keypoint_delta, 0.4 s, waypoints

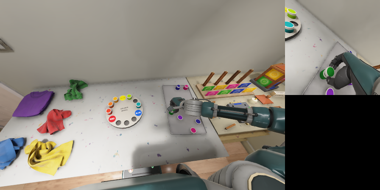R 214 585 329, 0 100 1, -10 -1 100, 30, tips 15 24 124, 24 69 126, 6 68 125, -10 43 56, -22 42 51. Base. Camera 654, 0 79 61, 100 0 0

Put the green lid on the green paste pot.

R501520500498500515501500485t502517496i499489497m500493497r501500500l501500501 B500500500
